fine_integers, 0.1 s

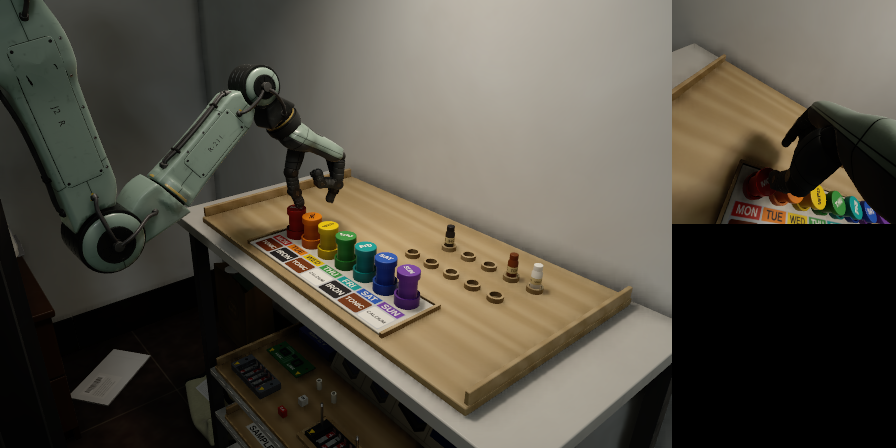R 433 307 98, -2 0 -100, 90 44 -2, 28, tips 19 23 148, 20 89 150, 8 52 89, -13 49 79. Base. Camera 485 -733 528, -1 90 -43, 100 1 0
43340,30674,9780,-16490,-26552,197,2817,1883,2330,14790,1973,8908,15005,822,5206,8926,-1325,4853,7936,0,0,0

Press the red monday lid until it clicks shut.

43297,30582,8776,-16576,-26671,41,3194,1985,2032,14890,1972,9108,15005,819,5228,8882,-1326,4846,7898,21,-1,5
